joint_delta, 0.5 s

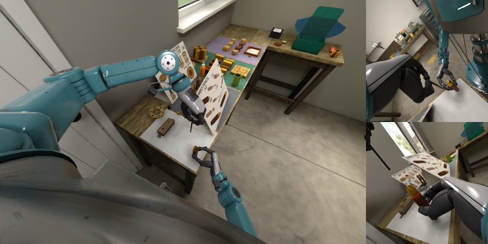R joints -3 0 -30 74 126 -21 -53, 369 86 71, 10 98 -20, 99 -9 5, 17, tips 16 29 124, 23 61 125, 6 61 125. L joints 66 47 -67 106 104 -70 -50, 391 123 266, -2 -6 -100, 20 98 -6, 0, tips 18 -36 106, 20 -51 108, 6 -45 63. Torso joints 419. Base. Head 25 53. Camera 102 31 668, 54 25 -80, 42 -91 0

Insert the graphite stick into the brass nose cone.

R500499501498500498499486t502521493i499488496m499491496 L457456455498452553481501t501496498i501504497m500500500 B500500500 E499500
